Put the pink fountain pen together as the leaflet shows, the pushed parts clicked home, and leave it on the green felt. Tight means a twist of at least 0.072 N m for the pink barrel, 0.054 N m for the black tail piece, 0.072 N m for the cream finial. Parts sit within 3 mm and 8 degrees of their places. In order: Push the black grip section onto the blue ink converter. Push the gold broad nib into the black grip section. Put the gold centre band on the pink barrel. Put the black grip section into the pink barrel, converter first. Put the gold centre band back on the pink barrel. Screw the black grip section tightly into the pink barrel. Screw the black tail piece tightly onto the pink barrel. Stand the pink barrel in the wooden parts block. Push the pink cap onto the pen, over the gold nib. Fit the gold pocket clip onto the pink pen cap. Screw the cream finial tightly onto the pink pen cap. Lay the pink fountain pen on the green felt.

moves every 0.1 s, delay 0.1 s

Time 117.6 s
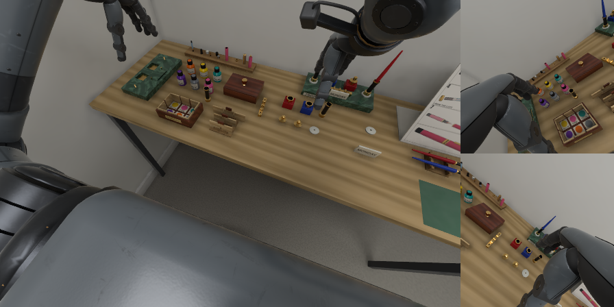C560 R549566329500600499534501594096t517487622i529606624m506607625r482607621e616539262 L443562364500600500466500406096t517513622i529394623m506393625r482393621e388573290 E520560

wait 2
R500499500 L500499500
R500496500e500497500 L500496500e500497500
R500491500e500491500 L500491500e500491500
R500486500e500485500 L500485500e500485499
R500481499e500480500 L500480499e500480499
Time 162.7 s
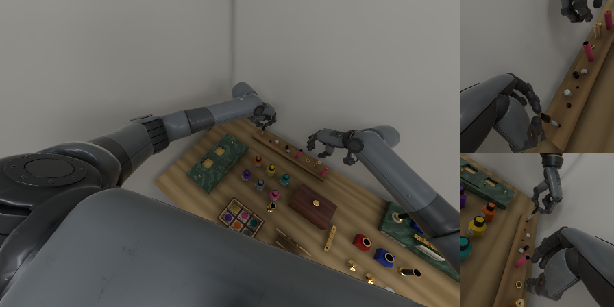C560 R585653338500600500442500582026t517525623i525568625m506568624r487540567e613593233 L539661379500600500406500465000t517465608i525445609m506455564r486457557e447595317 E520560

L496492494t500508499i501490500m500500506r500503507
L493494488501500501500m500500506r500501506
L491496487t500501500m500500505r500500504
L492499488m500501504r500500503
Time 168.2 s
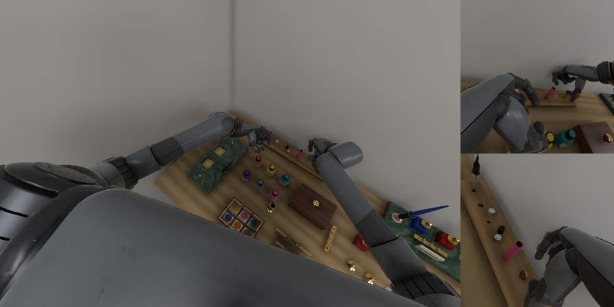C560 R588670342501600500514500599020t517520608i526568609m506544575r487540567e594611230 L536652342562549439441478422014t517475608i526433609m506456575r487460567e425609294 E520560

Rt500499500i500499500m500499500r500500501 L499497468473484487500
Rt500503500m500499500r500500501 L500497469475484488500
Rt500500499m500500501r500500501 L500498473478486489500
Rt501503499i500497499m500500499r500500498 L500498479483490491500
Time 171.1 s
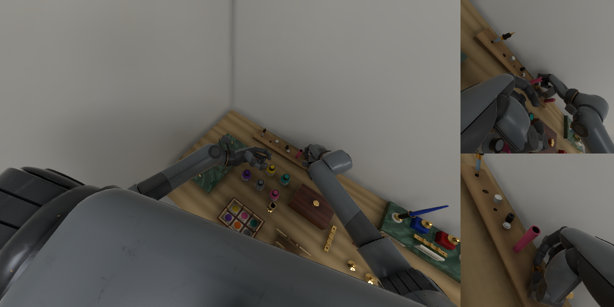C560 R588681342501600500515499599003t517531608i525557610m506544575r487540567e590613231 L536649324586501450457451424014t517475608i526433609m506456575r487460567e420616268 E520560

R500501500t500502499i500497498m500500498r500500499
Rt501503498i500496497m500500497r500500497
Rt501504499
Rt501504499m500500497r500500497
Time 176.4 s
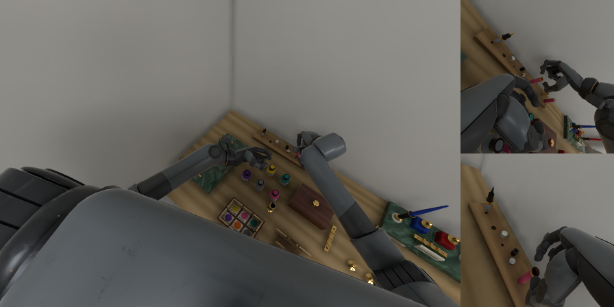C560 R575664347501600500515499599017t517522608i526567609m506544572r487540563e588614235 L536649324586501450457451424014t517475608i526433609m506456575r487460567e420616268 E520560

R500486500t500501500m500500501
R500495500m500500501
hold
hold
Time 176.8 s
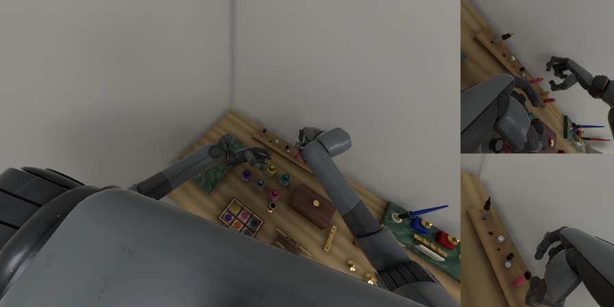C560 R575659347501600500515499599017t517523608i526569610m506544574r487540566e590613235 L536649324586501450457451424014t517475608i526433609m506456575r487460567e420616268 E520560

hold
Rt500498503i500504505m500500504
Rt500489512i501516514m500504522
Rt500475516i502529515m500525542
Rt500469511i503531508m500549544
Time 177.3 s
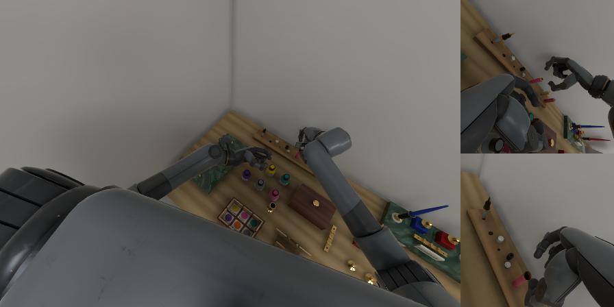C560 R575659347501600500515499599027t517518615i527579620m506544587r487540566e590613235 L536649324586501450457451424014t517475608i526433609m506456575r487460567e420616268 E520560

Rt500475503m500559528
Ri501509498m500538509
Rt500494498m500522500
Rt500497499
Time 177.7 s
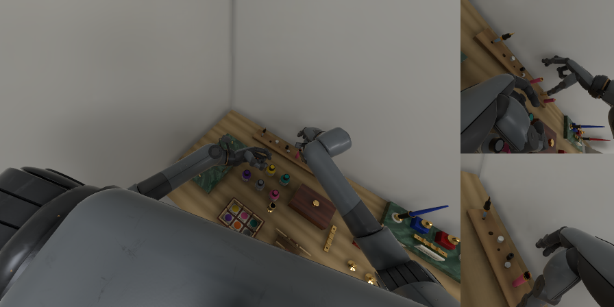C560 R575659347501600500515499599096t517489622i529605624m506601625r487540566e590613235 L536649324586501450457451424014t517475608i526433609m506456575r487460567e420616268 E520560

Rm500505500
hold
R496499503t500511502i500496501m500494500
R486496510t500517502i499490501m500488500
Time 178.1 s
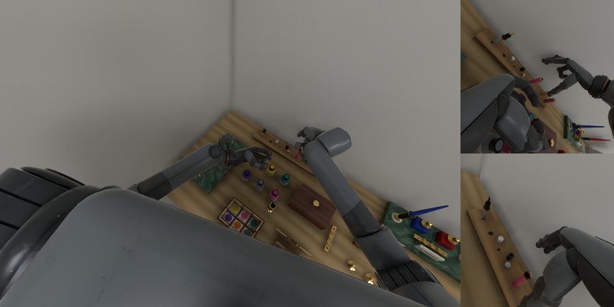C560 R575659347501600500515499599096t517487622i529606624m506607624r487540566e590613235 L536649324586501450457451424014t517475608i526433609m506456575r487460567e420616268 E520560

R476493518t500517502i499489501m500488500
R469491524t500513500i499488500m500488500
R465490526t500512500i499489500m500488500
R464489527t500514500i499489500m500488500
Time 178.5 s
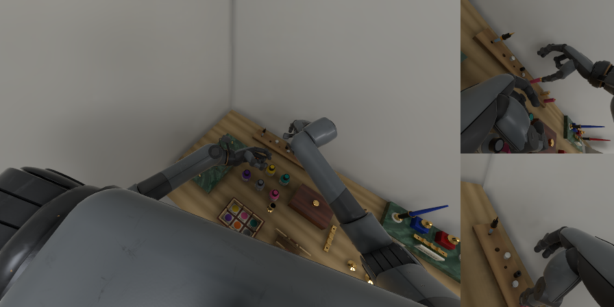C560 R564656355501600500515500599070t517506624i528592625m506592624r487540566e585613243 L536649324587501450457451424014t517475608i526433609m506456575r487460567e420616268 E520560

R465489526t500516500i499488500m500488500
R464490526500499500500t500513500i499489500m500488500e482490531
R464490526t500509500i499488500m500488500e489483534
R464489527t500501500i499488500m500488500e496476536
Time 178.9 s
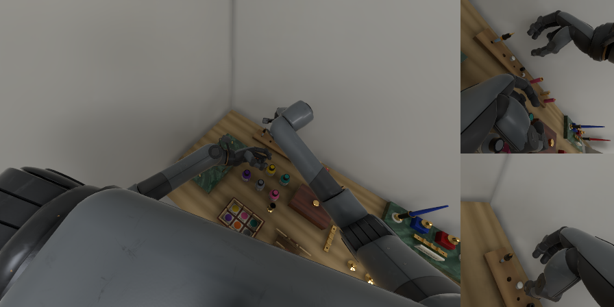C560 R548651367501600500515500599039t517523624i526578625m506577625r487540566e576610257 L536649324587501450457451424014t517475608i526433609m506456575r487460567e420616268 E520560

R470492523t500502500i499494500m500495500e498476532
R484501513t500502500i500495500m500495500e500484519
R494506504t500504499i500498499m500499499e501494507
R499504501t500501500i500498500m500499500e501499501
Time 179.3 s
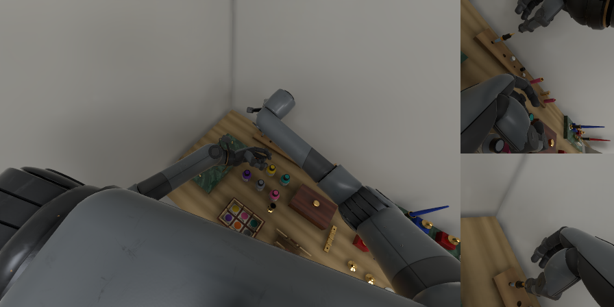C560 R538650375501600500515500599027t517525624i525569625m506569625r487540566e575601270 L536649324587501450457451424014t517475608i526433609m506456575r487460567e420616268 E520560

Rt500502500i500498500m500499500e500500499
Rt500505499i500497500m500497500r500500498
Rt501500500i500499500m500499500r500500501
Rt500499500i500501500r500500501
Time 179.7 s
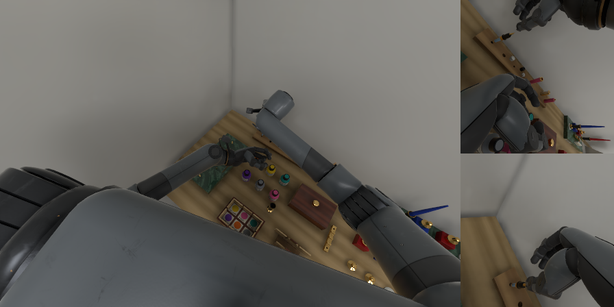C560 R538651375501600500515500599021t517529623i525566625m506567624r487540566e574600270 L536649324586501450457451424014t517475608i526433609m506456575r487460567e420616268 E520560

hold
R501502498i500501500
R502507494500501500500
R502513491
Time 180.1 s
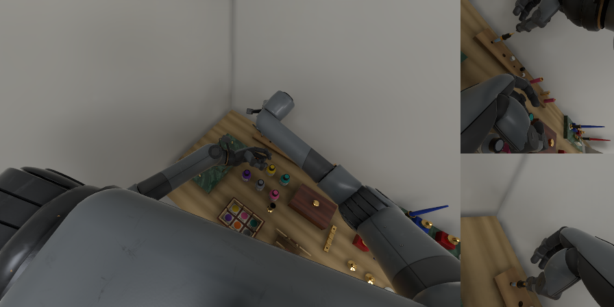C560 R538651375501600500515500599024t517527624i525567625m506567624r487540567e575601270 L536649324586501450457451424014t517475608i526433609m506456575r487460567e420616268 E520560

R502518493
R502523496
R501523499
R500520500
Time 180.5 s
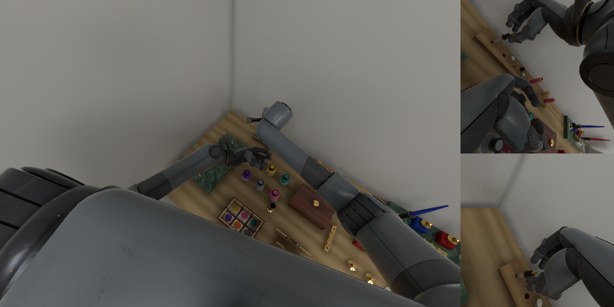C560 R539660372501600500515500599024t517527624i525567625m506567624r487540567e574603267 L536649324586501450457451424014t517475608i526433609m506456575r487460567e420616268 E520560

R500513500
R500506500
hold
hold
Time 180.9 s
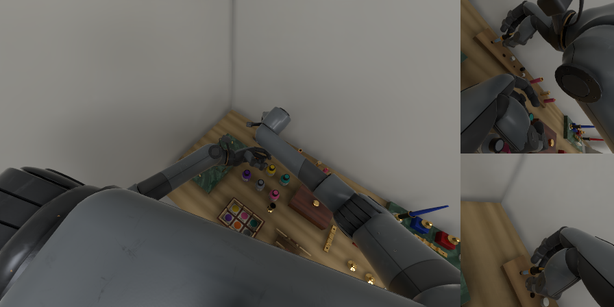C560 R539665372501600500515500599024t517527624i525567625m506567624r487540567e572604267 L536649324586501450457451424014t517475608i526433609m506456575r487460567e420616268 E520560

Rt500502500i500498500m500499500
Rt500505500i500495500m500496500
hold
Rt500504500i500495500m500495500
Rt500504500i500495500m500495500
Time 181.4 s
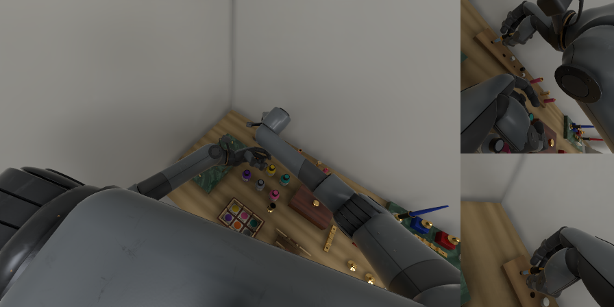C560 R539665372501600500515500599016t517531624i525563625m506564624r487540567e572604267 L536649324586501450457451424014t517475608i526433609m506456575r487460567e420616268 E520560

Rt500504500i500495500m500495500
Rt500504500i499495500m500495500
Rt500504500i499494500m500495500
Rt500502500i499494500m500495500
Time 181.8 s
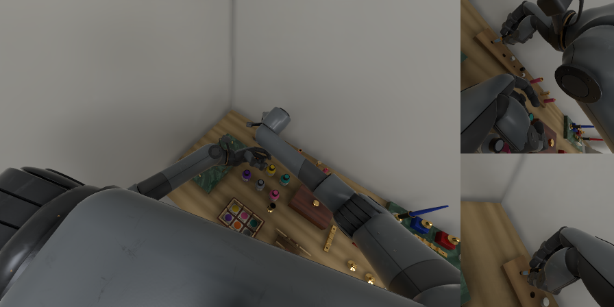C560 R539665372501600500515500599007t517535624i524558625m506558624r487540567e572604267 L536649324586501450457451424014t517475608i526433609m506456575r487460567e420616268 E520560

Rt500499500i499494499m500498500
Rt500505498i500498498m500499499r500500499
Rt501509497i500498498m500499498r500500497
hold
